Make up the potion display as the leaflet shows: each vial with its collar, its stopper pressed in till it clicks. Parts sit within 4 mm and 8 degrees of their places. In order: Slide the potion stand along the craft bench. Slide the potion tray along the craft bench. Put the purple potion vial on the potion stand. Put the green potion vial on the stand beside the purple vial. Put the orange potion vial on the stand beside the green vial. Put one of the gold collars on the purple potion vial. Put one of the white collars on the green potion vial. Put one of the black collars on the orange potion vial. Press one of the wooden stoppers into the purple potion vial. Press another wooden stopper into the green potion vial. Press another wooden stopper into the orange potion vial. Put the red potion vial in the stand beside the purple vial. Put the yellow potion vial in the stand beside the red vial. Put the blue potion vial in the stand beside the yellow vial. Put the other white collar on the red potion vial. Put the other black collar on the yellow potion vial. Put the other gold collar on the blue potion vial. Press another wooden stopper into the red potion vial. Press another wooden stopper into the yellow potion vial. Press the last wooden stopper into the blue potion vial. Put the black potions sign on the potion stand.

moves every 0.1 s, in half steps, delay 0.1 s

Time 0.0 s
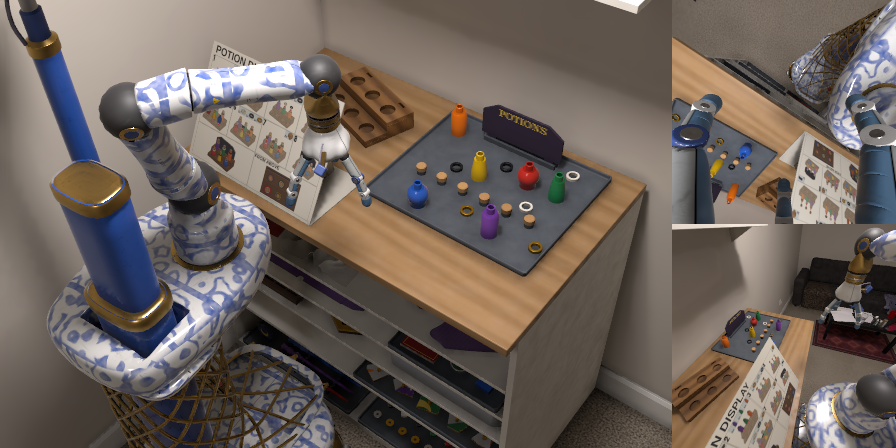C545 R485778551499600499418500557142t500418647i571541647m429541647e405716536

hold
R500494500
R500482500e500482500
R500464500e500464500
R500452500e500454500
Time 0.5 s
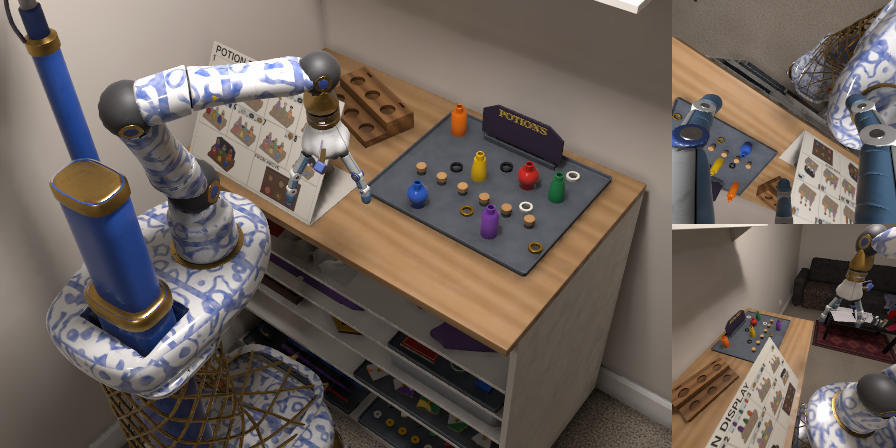C545 R485776551499600499418500557142t500418647i571541647m429541647e405715536

R500448500e500456500
R500452500e500458500
R500458500e502458501
R500468500e500458500
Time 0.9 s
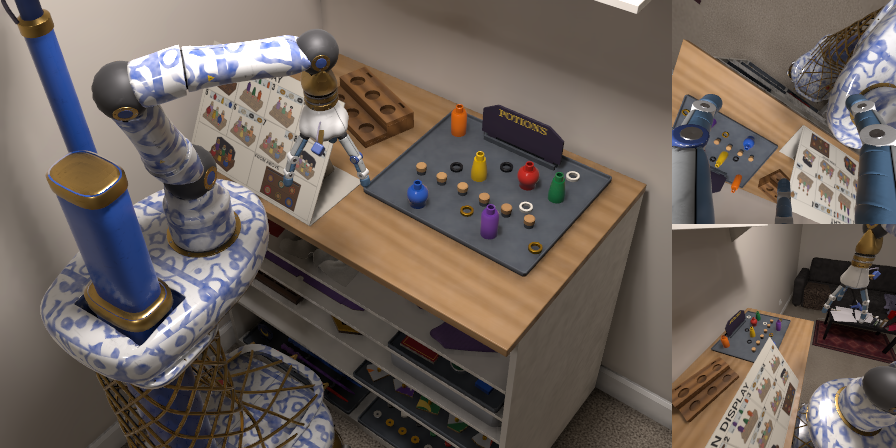C545 R485765551499600499418500557142t500418647i571541647m429541647e405705536

R500482500e500470500
hold
hold
hold
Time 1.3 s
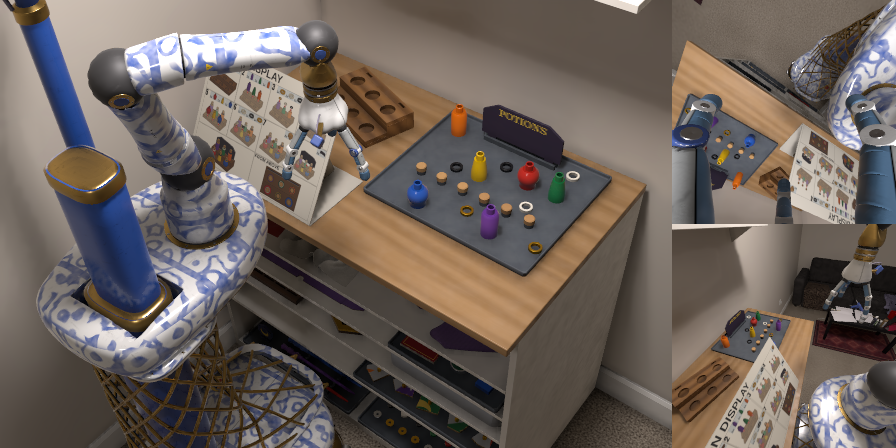C545 R485762551499600499418500557142t500418647i571541647m429541647e405699536

hold
hold
B501494498
B504482495
B506470491
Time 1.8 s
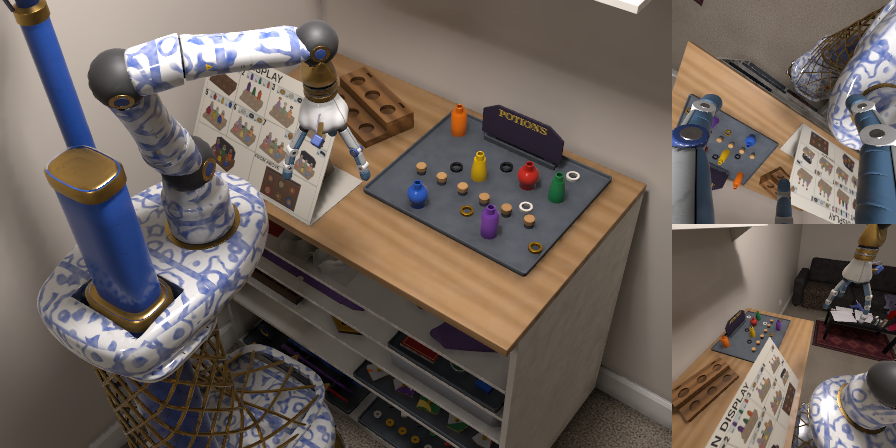C545 R486762550500600499418500557142t500418647i571541647m429541647e406699535

B506466490
B505471492
B504482495
hold
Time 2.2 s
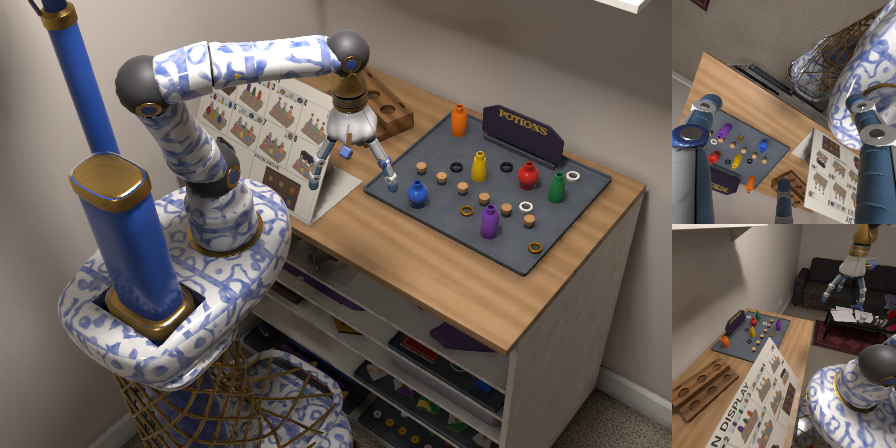C545 R498762542499600500420500559142t500418647i571541647m429541647e417699530

hold
B500498499
B500496499
B501496499
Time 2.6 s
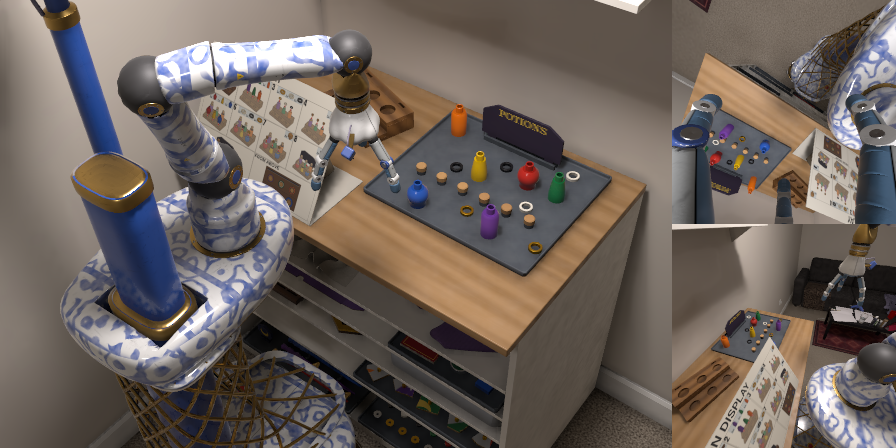C545 R499762542499600499420500560142t500418647i571541647m429541647e418699529

B501496499
B501494498
B501493498
B502493498
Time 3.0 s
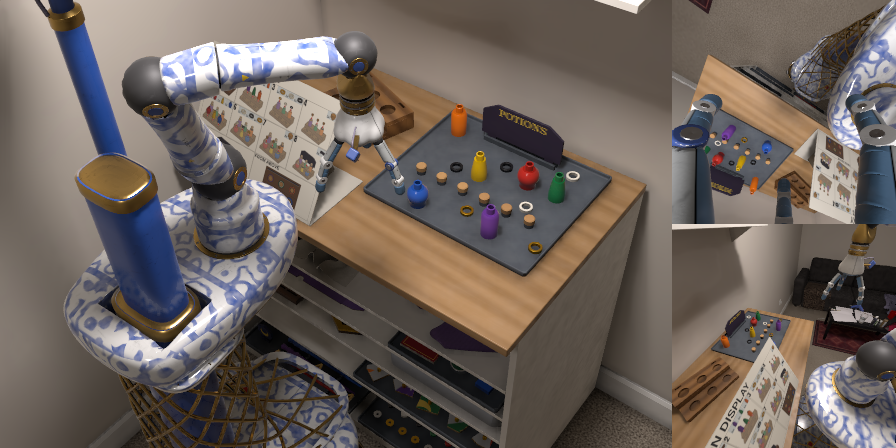C545 R501762540499600499420500560142t500418647i571541647m429541647e420699528

B502492497
B502491497
B501490497
B502490497
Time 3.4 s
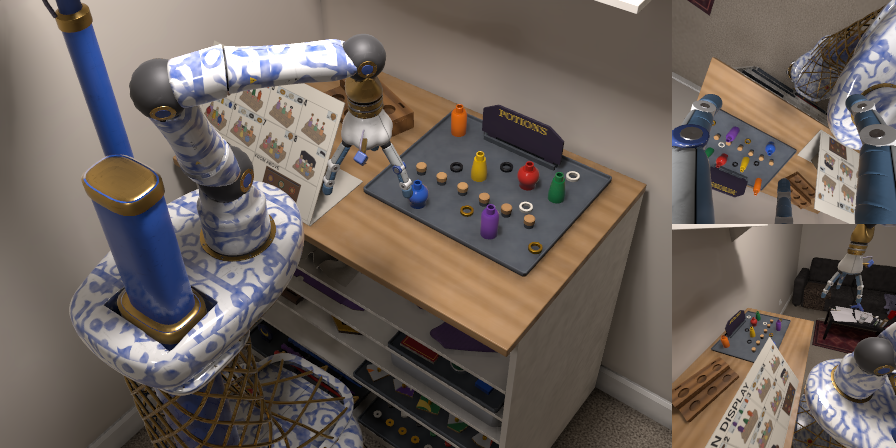C545 R504762538499600500420500561142t500418647i571541647m429541647e423699527

B502490497
B502490497
B502489497
B502489497
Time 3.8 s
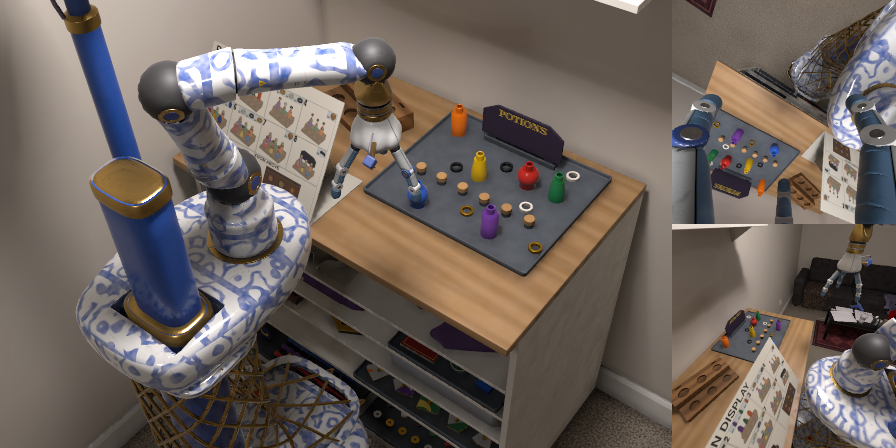C545 R508762536499600499421500561142t500418647i571541647m429541647e427699525

B502489497
B502490497
B502490497
B502490497
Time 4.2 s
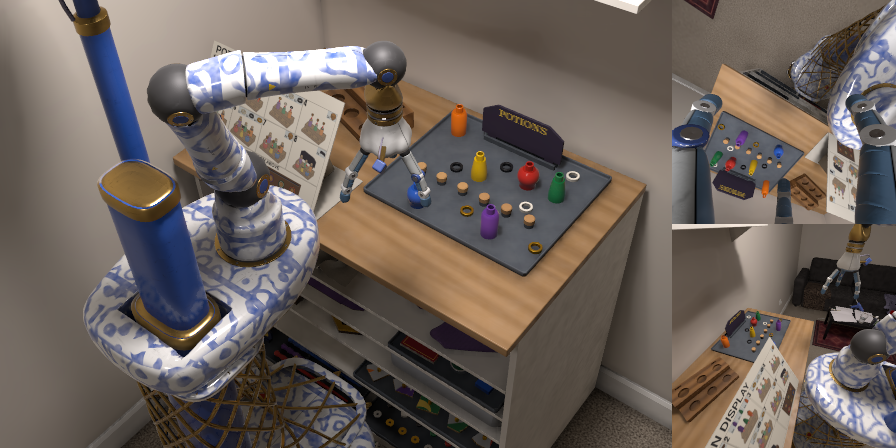C545 R512762533499600500422500562142t500418647i571541647m429541647e431699522

B502490497
B502491497
B502492498
B501493498
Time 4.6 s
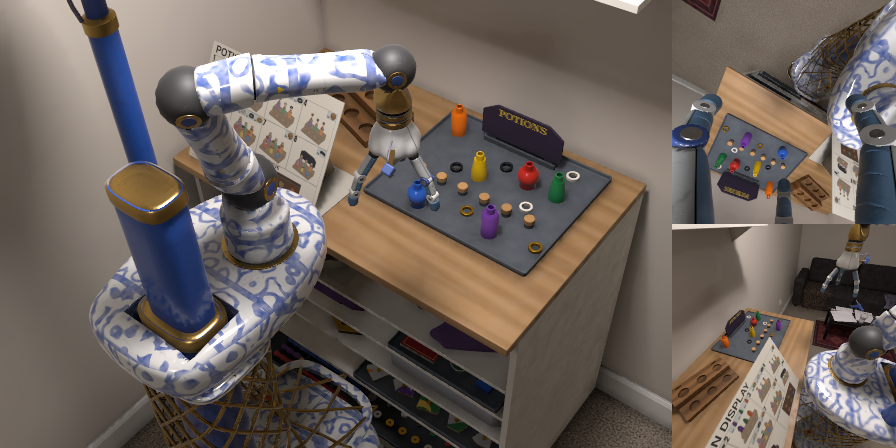C545 R516762530499600500422500563142t500418647i571541647m429541647e435699521

B501493498
B501494498
B501495499
B501496499
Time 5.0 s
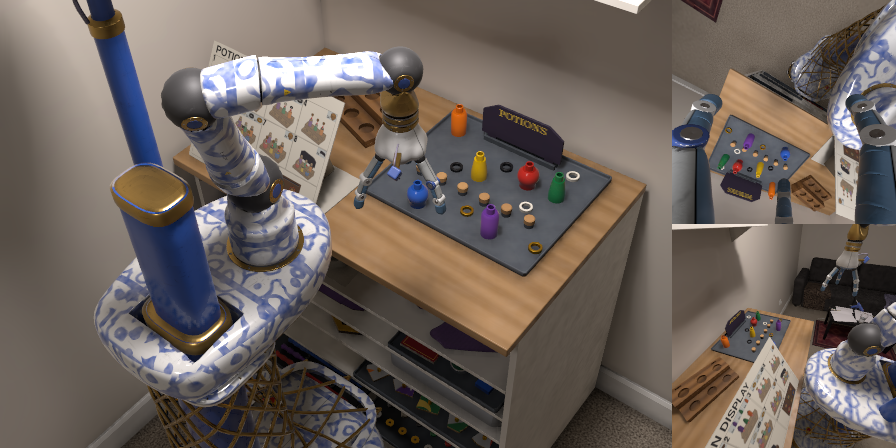C545 R518762528499600500422500563142t500418647i571541647m429541647e437699519

hold
B500498499
hold
hold
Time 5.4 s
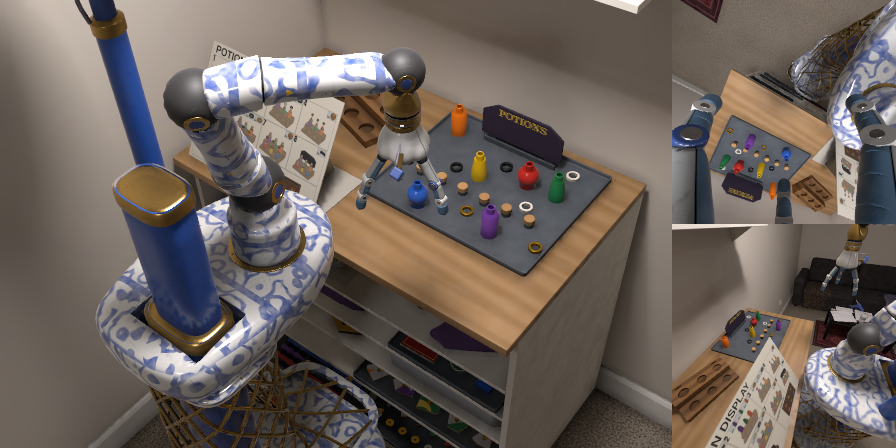C545 R519762528499600499423500563142t500418647i571541647m429541647e438699519

B501499500
hold
B500498499
B500497499
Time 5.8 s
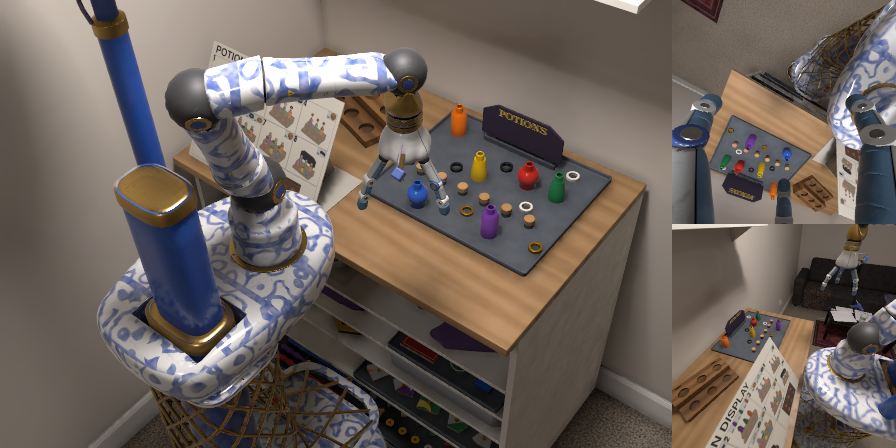C545 R520762528499600499423500563142t500418647i571541647m429541647e438699518

B501496499
B501495499
B501495498
B501495498
